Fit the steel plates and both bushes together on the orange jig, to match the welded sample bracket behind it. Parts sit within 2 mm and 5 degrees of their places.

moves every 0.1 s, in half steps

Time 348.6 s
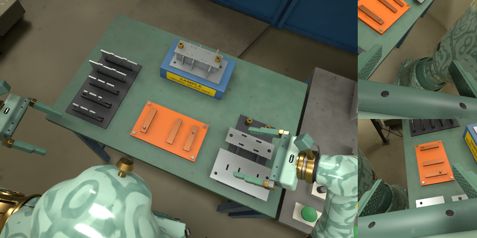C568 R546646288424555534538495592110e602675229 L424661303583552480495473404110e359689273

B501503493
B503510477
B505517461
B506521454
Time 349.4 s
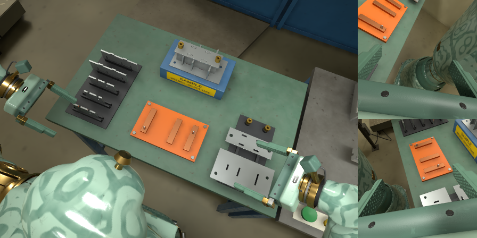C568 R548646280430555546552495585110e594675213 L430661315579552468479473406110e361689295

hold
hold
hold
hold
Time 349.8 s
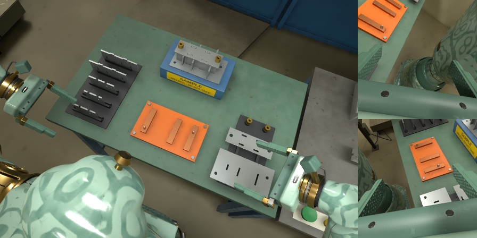C568 R548646280430555546552495585110e594675213 L430661315579553468479473406110e361689295

R501502499 L500500500501500501490
R507522502496498493500 L500510508505504506500
R514546504492496485500 L498520518511506512475
R521568505487494480500 L499528528516508518500
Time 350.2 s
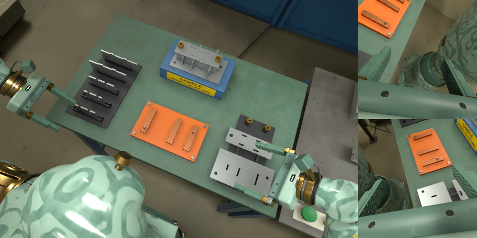C568 R550653281434562542550495586110e594673211 L430664318574559468478477405083e359686296

R528582507483494475500 L498536534520512522483
R532588509483492472500e510472478 L497538538522514524500
R532590509484492471500e509474486 L495538539524512524483
R531590507484494471500e509472495 L495538539524512524500
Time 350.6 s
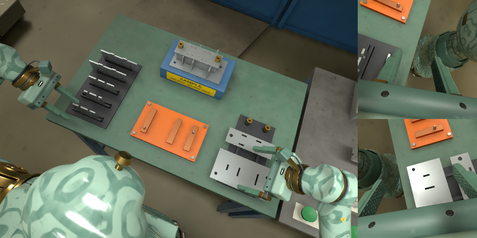C568 R557673283446579529544497590110e596668206 L429673326559576473471488405049e353674301

R531588507483494472500e510476502 L495540539522512524475
R529586506484494474500e505486509 L495540539522512524500
R525586507487494477500e501500510 L495544539523512522500
R517580504491496484500e497510506 L497556532519508518500
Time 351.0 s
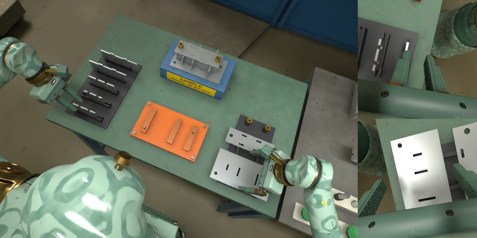C568 R563692284459590517539500592110e597665207 L428683335542589481463497407024e352664306

R511570501495498491500e494516500 L499566523514504512500
R506554500497498494500 L499558511508502506500
R500534500 L500538503
R499516499 L500518500
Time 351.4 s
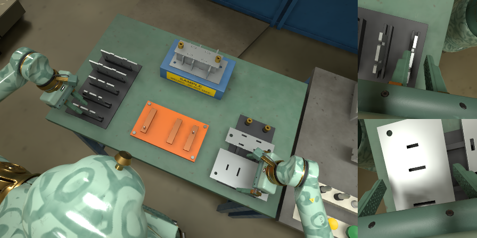C568 R564703285462591515538500593110e596668207 L428694337538591484462500408024e352667305

hold
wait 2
R500500500 L499500499
hold
R499500499504500499500
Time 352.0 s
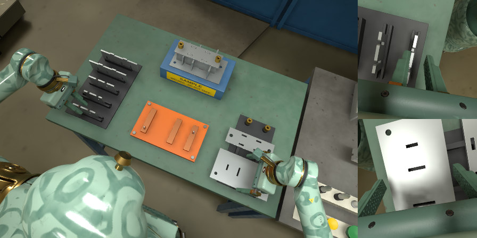C568 R564703285462591515538500592110e596668206 L428695337538591485462500407024e352667304

R499500499509500498500 L500498500
R500502497512502495500
R499504499513502494500
R499508499512500495500
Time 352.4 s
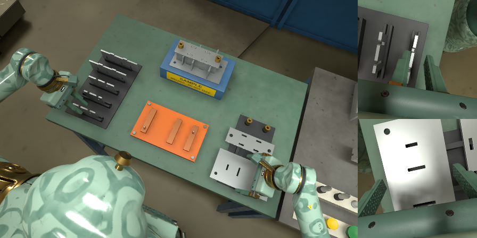C568 R564704284466591523539491592110e595668202 L428695337538591485462500407024e352667304

R499516499
R500516500501500499500
R501508504
R504502507
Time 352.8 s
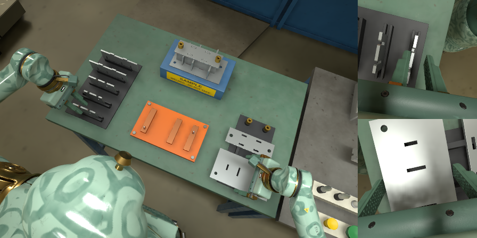C568 R564707285467591525538489592110e594669201 L428695337538591485462500407024e352667304

R503502506494500503500
R501506504490500504500
R500506503490500504500
R501506501493500504500
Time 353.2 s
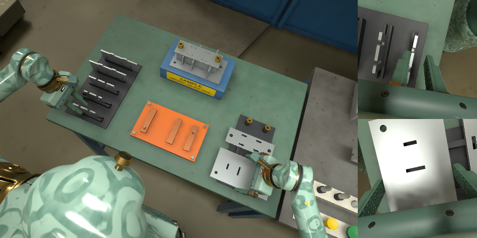C568 R564708286464591520538495592110e595670204 L428695337538591485462500407024e352667304

R501506501493500504500
R501506501491500502500
hold
hold
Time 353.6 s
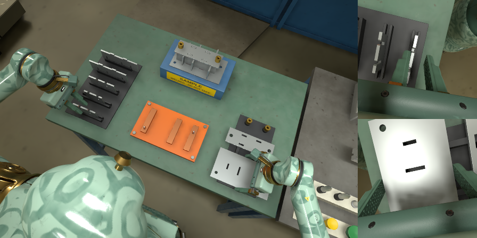C568 R565708286463592515538501592110e595670207 L428695337538591485462500407024e352667304

hold
R500500500500502500460
R500500500500502500460
R500500500500500500490
R500500500500500500490
R499496501500500500490
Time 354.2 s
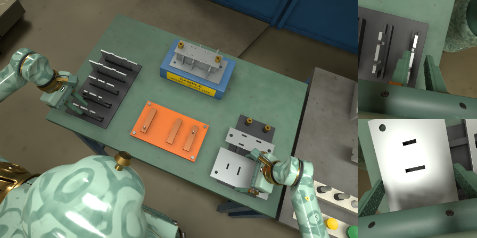C568 R565708286463592515538501592110e595670207 L428695337538591485462500407024e352667304

R497476503
R491454505
R468442518
R443444533501500501500
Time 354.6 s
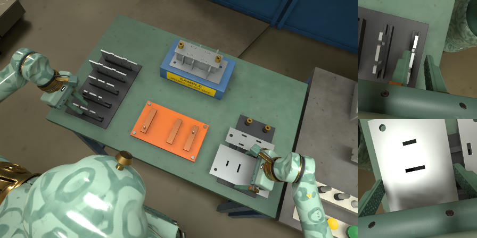C568 R561701288463592515539501592110e596669211 L428694337538591485462500407024e352667304

R426464546e486532577
R418484550e476540584
R414492548
R414494548
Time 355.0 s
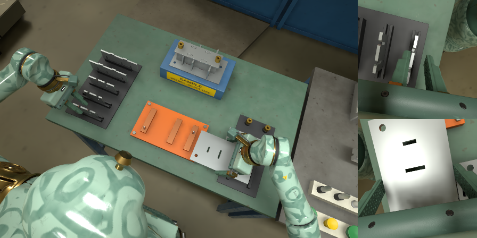C568 R544698298463592515539501592110e592676230 L428695337537591485462500407024e352667304

R415494550
R417494551
R415494550
R414492548
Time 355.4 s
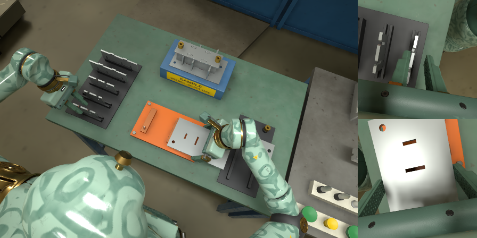C568 R526698310463592515539501592110e583679249 L428695337537591485462500407024e352667304

R415492550e460492574
R417494548e458486570
R424496544e457488560
R434500538e464486549
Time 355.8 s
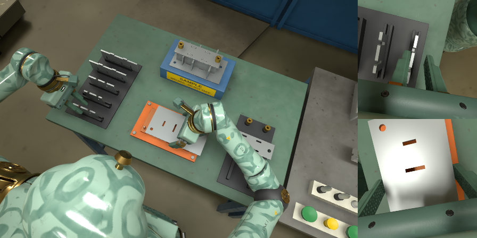C568 R508698321463592515539501592110e573677265 L428695337537591485462500407024e352667304

R459510524e479494524
R483518510e490508504
R496512501501498501500e499510496
Re502504496
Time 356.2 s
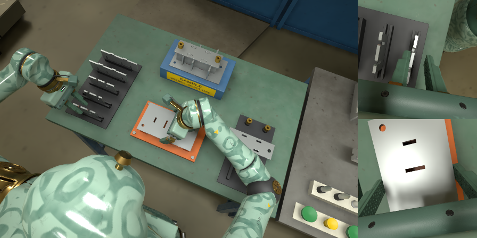C568 R502702324463592515538501592110e569677268 L428695337538591485462500407024e352667304

R501494499
hold
hold
hold
R500492497501500501500
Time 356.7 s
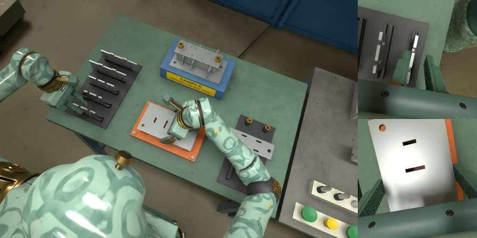C568 R502702324463592515538500593110e569677268 L428695337538591485462500407024e352667304

hold
hold
hold
R504506499500502500500
R504518499
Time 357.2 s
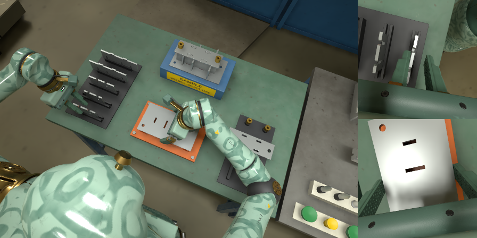C568 R502703324463591515538500592110e570678267 L428695337538591485462500407024e352667304

R504518499
R501514499
R501512499
R500512497e503500497
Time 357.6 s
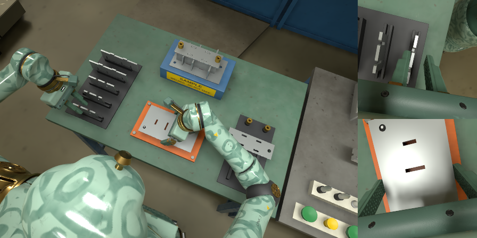C568 R503707324463592515539500592110e569680265 L428695337538591485462500407024e352667304

R500508497e504496499
hold
hold
R500502497500500500510 L500512506500502500500
